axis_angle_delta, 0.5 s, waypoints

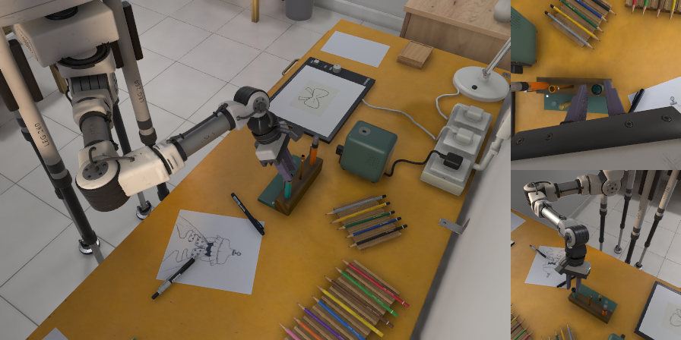R 697 277 997, 39 24 -89, 52 -85 -1, 27. Base. Camera 1197 -262 1825, -50 43 -75, 64 77 1

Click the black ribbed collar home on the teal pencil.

position: 0.5 0.3 0.0; gripper: 1.3
